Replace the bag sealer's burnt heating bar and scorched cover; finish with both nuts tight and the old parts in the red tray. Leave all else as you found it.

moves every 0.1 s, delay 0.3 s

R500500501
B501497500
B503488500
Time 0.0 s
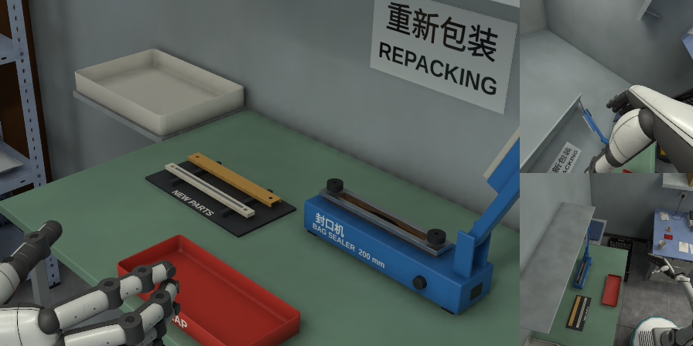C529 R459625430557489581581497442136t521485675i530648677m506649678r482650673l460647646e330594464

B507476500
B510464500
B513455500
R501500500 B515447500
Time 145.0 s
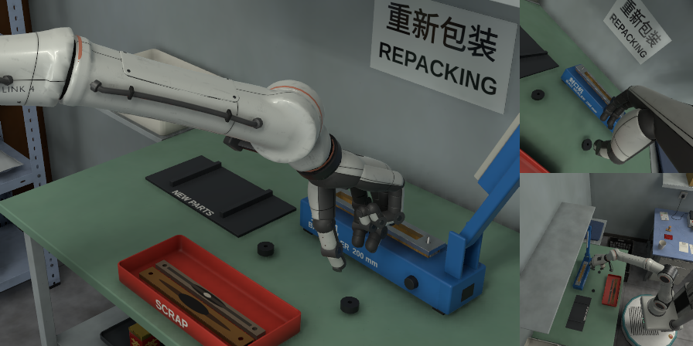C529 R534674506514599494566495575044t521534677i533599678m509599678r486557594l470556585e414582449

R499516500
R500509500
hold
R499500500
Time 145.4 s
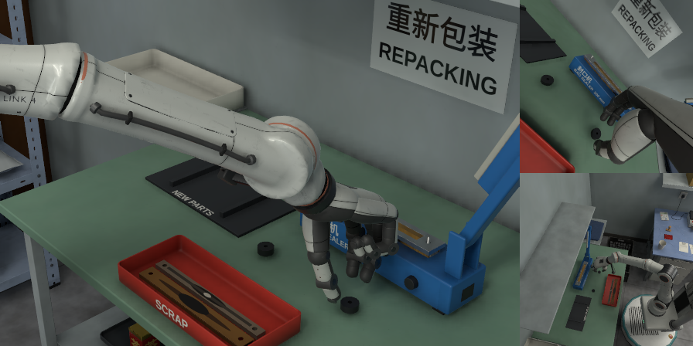C529 R533684503514599493565496576044t521534677i533599678m509600678r486557594l470556585e415583449

hold
hold
hold
R502507499t500502500i500501500
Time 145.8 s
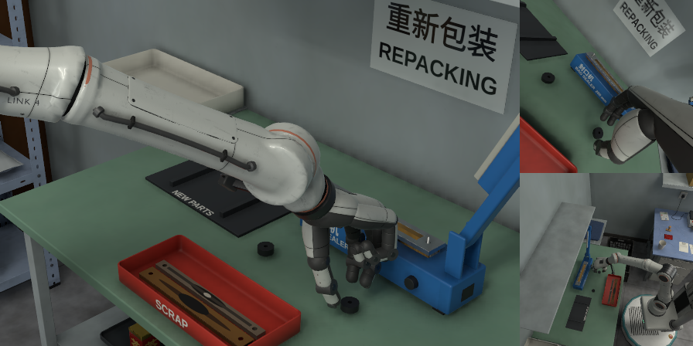C529 R533686503514599493565496576044t521534677i533599678m509600678r486557594l470556585e416583449

R504515498t501513497i500496499m500495498r500500498l501500498
R503517498t500503500i500499500m500498500r499500500l501500500
R501512499t500508498i500497500m500496499r500500499l500500499
R500506499500500500500t501520494i499491498m500490497r500501497l500500497
R499501500t500499500i500501500m500500501r500500501l500500501
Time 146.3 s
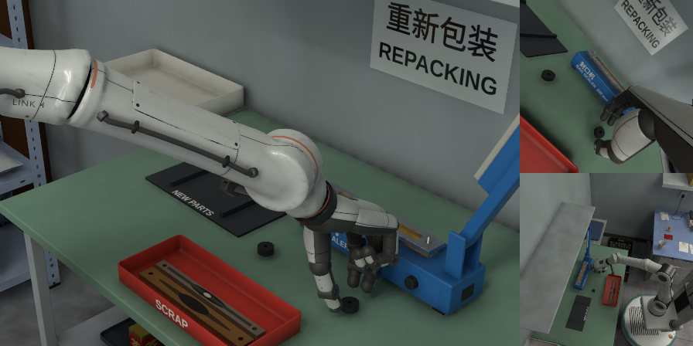C529 R534689503514599493565496576040t522537676i533599677m509598677r486557594l470556585e418583450

R499499500t499490503i500502501l500500501
Rt499485504i501503502m500505502r500500502
Rt499497502i500500501m500498501
Rt500506500i500496500m500495500
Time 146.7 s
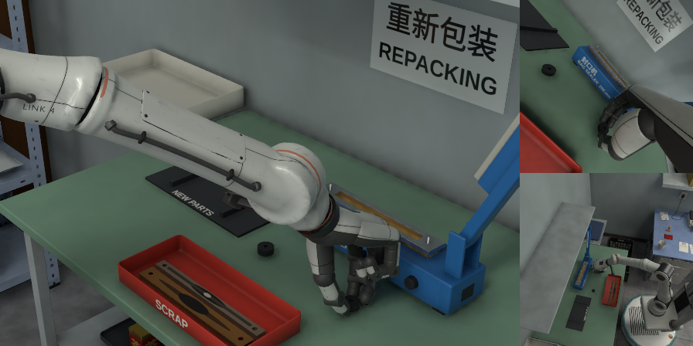C529 R534693502513599493565497576022t522549673i533594677m509592676r486557592l470556583e420584451

Rt500508500i500494500m500494500
Rt500508499m500494499
Rt500506500i500494500m500494500
Rt500505500i500494500m500495500
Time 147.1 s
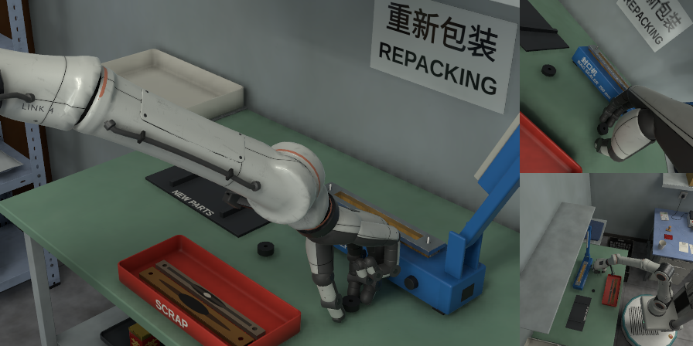C529 R534693502513599493565497576034t521539677i533595678m509594678r486557594l469556584e420584450

Rt500499500i500493500m500500499
Rt501505498i500498499m500498499l501500500
Rt501511497i499497498m500496498r500500496l501500497
Rt502516496i499496498m500494498l501501496
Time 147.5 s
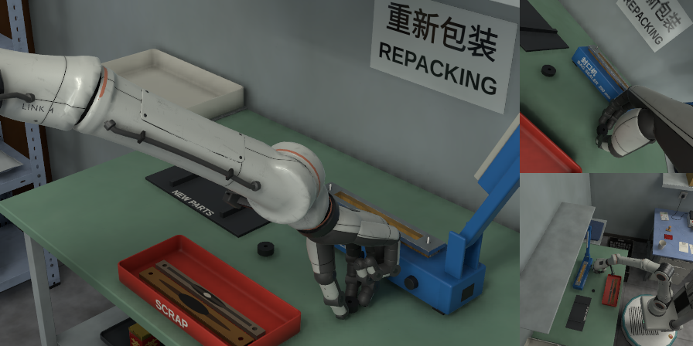C529 R535693502514599493565496576022t521546678i534589679m509588679r486557594l469556584e420584450

Rt501514496i499494498r500500496
Rm500493498r500500496l501501496
Ri499493498r500500496
Rr500501496l500501497
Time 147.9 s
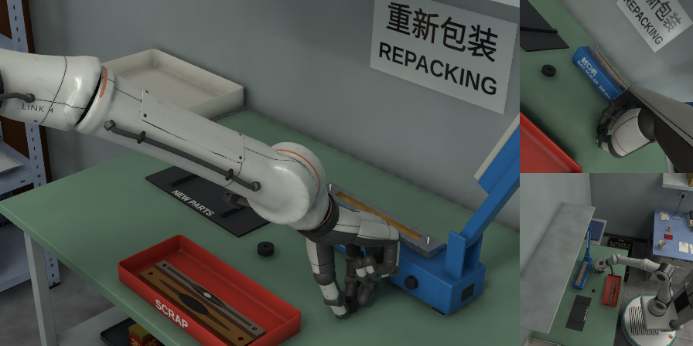C529 R534693502513599493565496576020t521547677i534589678m509587678r486557590l470556581e420584450

Rr500501496l500501497
R499498500
R500490500r499501496l500501497
R502478501500499500500
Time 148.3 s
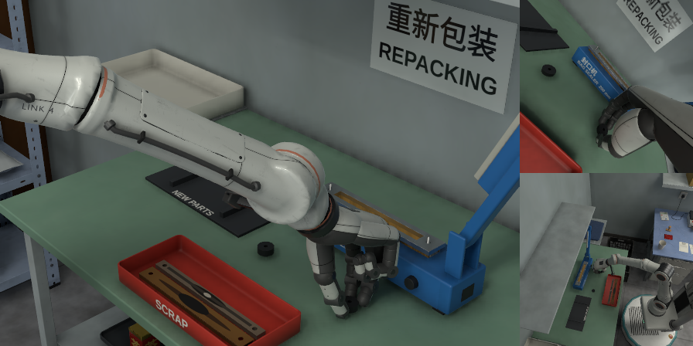C529 R534693502514599493565496576020t521547677i534588678m509587678r486557586l470557578e420584450

R508468504500496500500m499493497r500501497l500501497
R516464509500493500500r500502498
R528461515500488500500
R537461520500484500500
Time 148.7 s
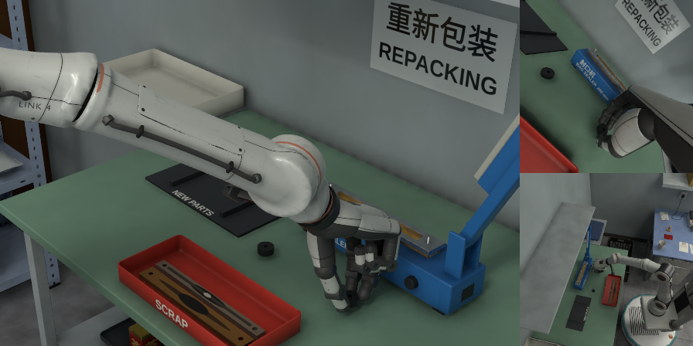C529 R535688503514599493564496576020t521547677i534588678m509587678r486558581l469559574e418584450

R539462521501484501500
R534467518501485501500
R531469516501486500500
R529471515501488499500
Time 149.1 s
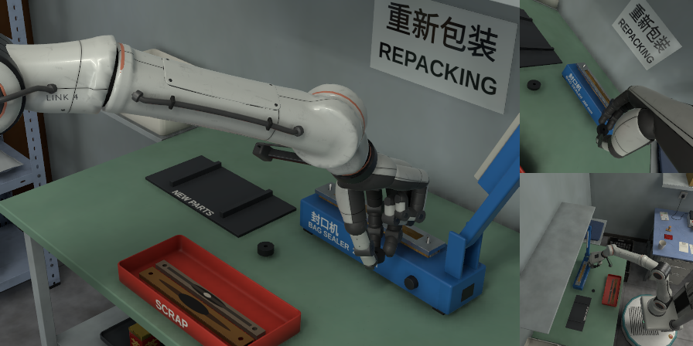C529 R546672509515599495550497587019t521547677i534588678m509587678r486560580l469559572e428587452

R524484513501490499500
R518499510501492500500
R511510506501495500500
R504512502
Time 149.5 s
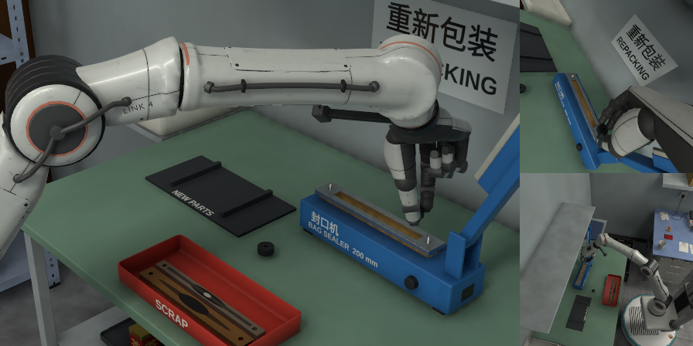C529 R560658517515599498531497595019t521547677i534588678m509587678r486560580l469559572e446597457

R499508500
hold
R499500500
hold
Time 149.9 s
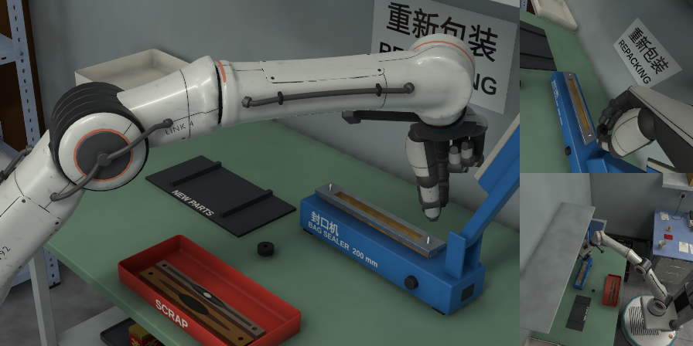C529 R565661520514599500523497597019t521547677i534588678m509587678r486560580l469559572e454605459

hold
hold
hold
R498505499500500498500
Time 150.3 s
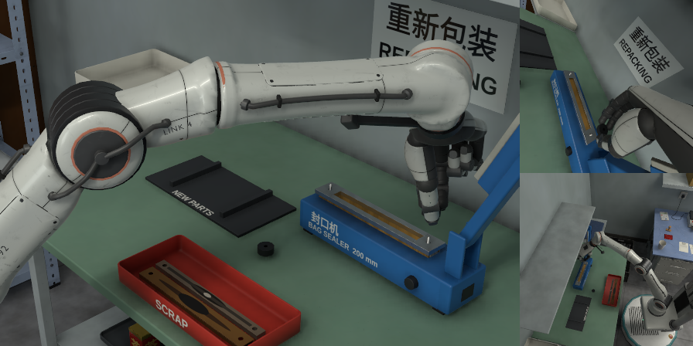C529 R565662520515599500523497597019t521547677i534588678m509587678r486560580l469559572e454604459

R498512499501500497500
R497514499501500497500
R498512498
R499510499
R499508500
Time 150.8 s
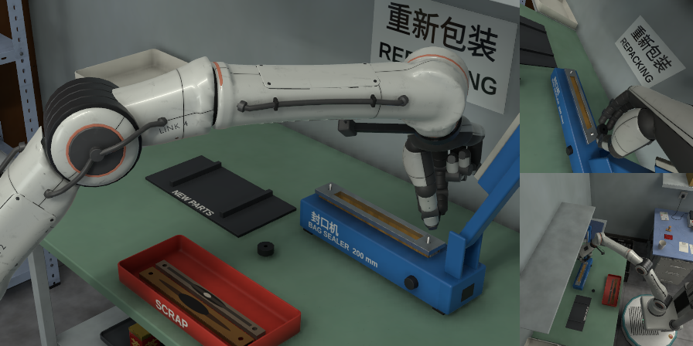C529 R565665520517599501523496597019t521547677i534588678m509587678r486560580l469559572e452603458

R498506500
R499504499
hold
hold
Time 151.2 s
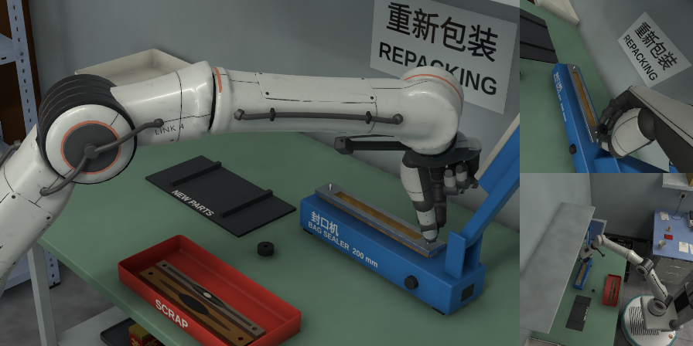C529 R565670520518598501523495597019t521547677i534588678m509587678r486560580l469559572e451602458

hold
R498498500
hold
R499500500
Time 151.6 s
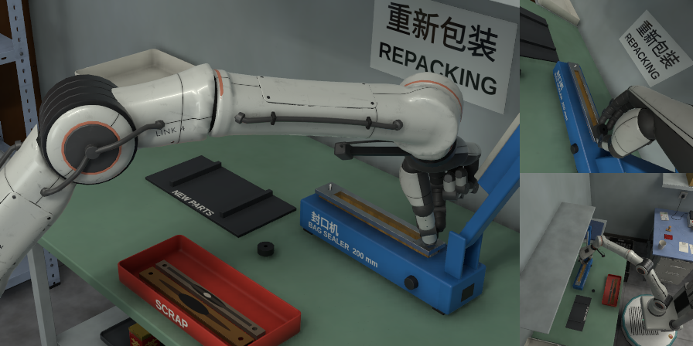C529 R566671519518598501523495597019t521547677i534588678m509587678r486560580l469559572e452602458

R499501500500501500500
R499502500500508500500
R498501501500515499500
R498499501500521499500
R498499501499524500500
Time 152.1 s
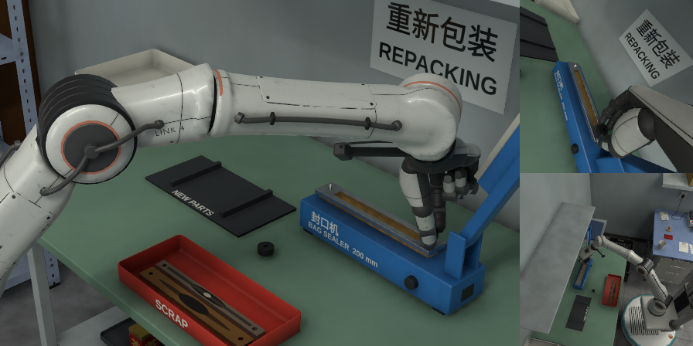C529 R566672519518598500525495597019t521547677i534588678m509587678r486560580l469559572e451602458

R499499501499525499500
R499499501499525499500
R499499501499525499500
R499499500499522499500
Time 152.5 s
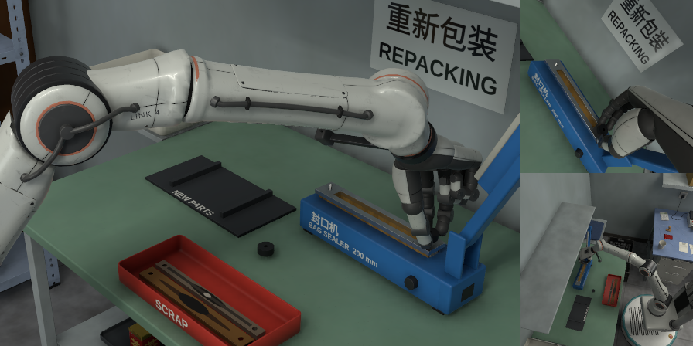C529 R565672520517598494558495581019t521547677i534588678m509587678r486560580l469559572e443596459

R499499500499513498500
hold
hold
R500499499500500500500
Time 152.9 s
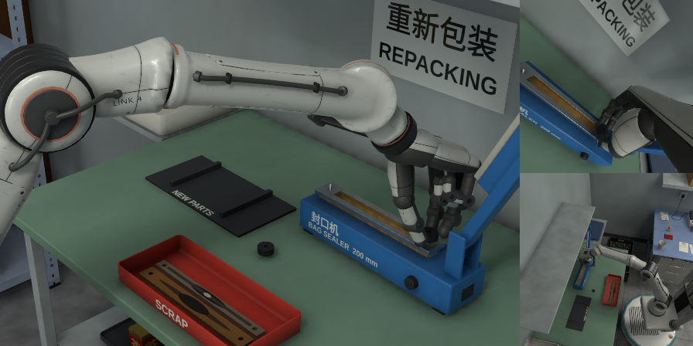C529 R565672520514598489579495561019t521547677i534588678m509587678r486560580l469559572e440594461

hold
hold
Rt501509498i499496499m500495498
Rt500503499i500499499m500498499
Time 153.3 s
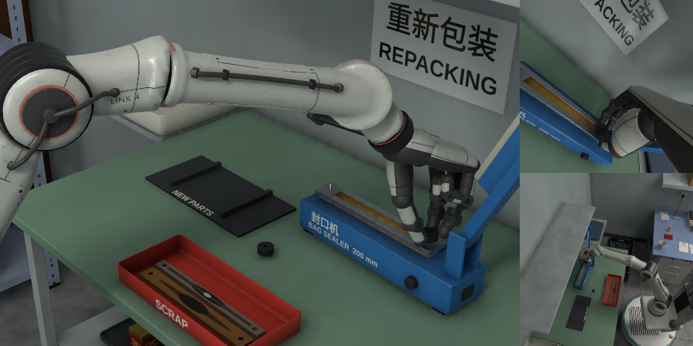C529 R565672520515598489580495560019t521547677i534588678m509587678r486560580l469559572e439594462

Rt500499500i500501500m500501500
Rt500499500i500501500
Rt500499500i500502500m500502500
Rt500498500i500503500m500503500
Rt500494500i500506500m500506500r500499502l500499502
Ri500504500r500496504
Rr500498508l501497507
Rt501499500i499500500l501498505
R498499500500499500500r500500505l502497505
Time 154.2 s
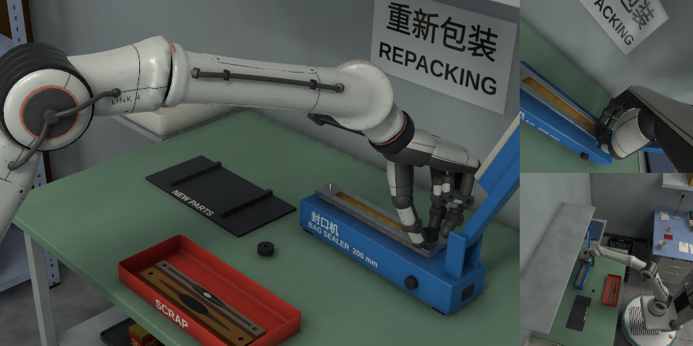C529 R565672520515598489580495560031t521541677i534593678m509592678r486559581l469559573e439594462

R499499499500491501500r500500503l501498504
R500499498501482503500r500500503
R498500498502478503500r500500503l500500503
R484500499502477502500r500500503
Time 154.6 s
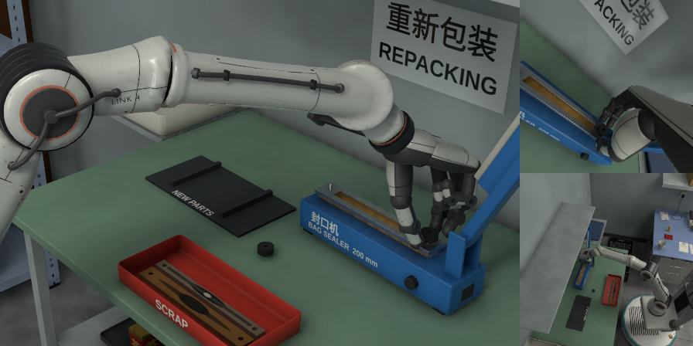C529 R565673520515598489580495560034t521539677i534594678m509594678r486557588l470556579e439594462

R470500497502478501500r500500503l500501502
R491499490501486501500
R522500485m500492498
R536502496m500489497
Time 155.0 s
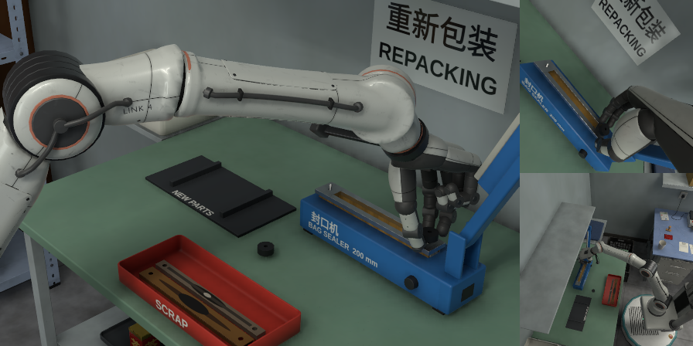C529 R562673520515599494555497584037t521538677i533594678m509599679r486557593l470555583e440594458

R525503516m500492498
R497500526m500499500
R470498524m500502501
R461497504t504505499
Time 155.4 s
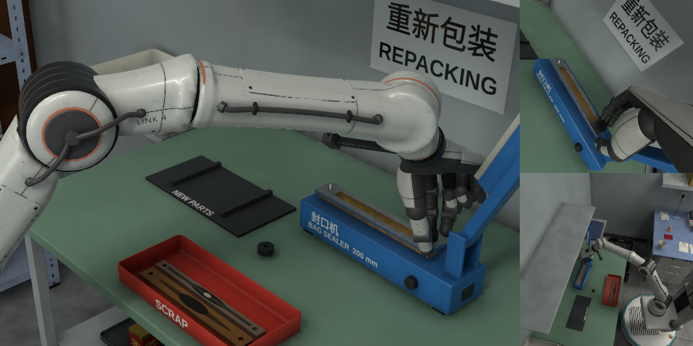C529 R568673518515599496547497588036t521538677i534597678m509594678r486557594l470555584e448600459

R470498483t506509499
R501499471t501503500
R529499477t500501500
R537501494t499499500m499493498
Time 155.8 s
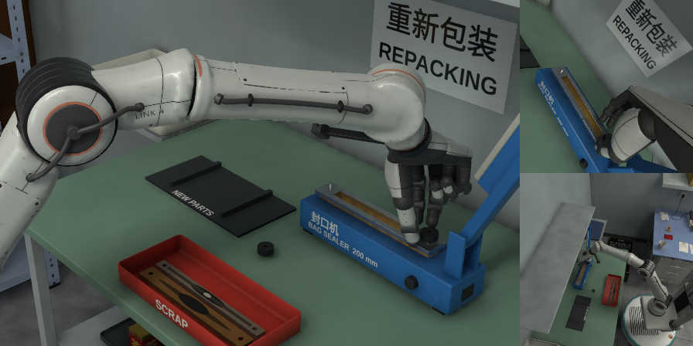C529 R559673523515599496548497588035t521538677i533594678m509594678r486557594l470555584e441595459

R526501515i500499500m499492497
R497500526m500499499
R470499524
R461497504t505505500
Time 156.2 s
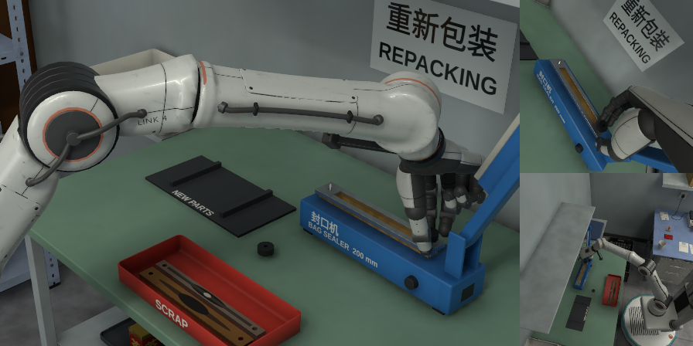C529 R567673518514599496547497588035t521539677i534596678m509595678r486557594l470555584e449600459

R470498482t507510499
R501499470t502503500
R528500477
R537501494t499499500
